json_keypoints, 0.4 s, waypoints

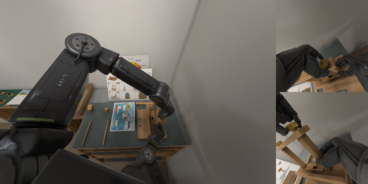R 406 -21 154, 91 33 -24, 28 -94 -20, 15, tips 12 24 104, 18 51 106, 4 52 106, -10 52 103, -23 48 92. L 416 -38 262, -8 20 -98, -47 86 22, 21, tips 12 -15 104, 13 -62 105, 5 -36 59, -9 -34 51, -18 -33 46. Base. Head 17 46. Camera 130 23 722, 66 20 -72, 29 -96 0
{"right": {"points": [296.3, -60.7, 182.8, 401.0, -5.1, 157.3, 410.8, -37.7, 150.4], "thumb": [12.4, 24.4, 104.3], "index": [17.8, 51.3, 105.6], "middle": [3.6, 52.3, 105.5], "ring": [-10.4, 52.5, 102.7], "little": [-23.1, 48.2, 92.1]}, "left": {"points": [425.0, -62.7, 379.0, 406.4, -20.7, 266.3, 425.5, -55.8, 257.5], "thumb": [12.5, -15.5, 104.4], "index": [13.0, -61.9, 105.4], "middle": [5.4, -36.1, 58.9], "ring": [-8.7, -34.4, 51.0], "little": [-18.4, -33.3, 46.5]}, "base": [0.0, 0.0, 0.000], "head": [0.290, 0.807]}

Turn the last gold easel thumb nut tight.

{"right": {"points": [296.2, -60.5, 183.0, 402.9, -11.7, 156.0, 408.6, -30.6, 152.0], "thumb": [14.2, 45.6, 96.2], "index": [17.0, 36.8, 100.1], "middle": [3.1, 47.4, 103.4], "ring": [-10.2, 49.2, 101.7], "little": [-23.2, 48.1, 92.2]}, "left": {"points": [424.4, -62.9, 382.5, 404.0, -33.0, 267.1, 430.5, -48.2, 262.6], "thumb": [12.7, -22.5, 104.4], "index": [12.7, -53.5, 105.5], "middle": [5.5, -36.6, 62.1], "ring": [-8.8, -33.7, 56.0], "little": [-18.1, -33.2, 50.1]}}
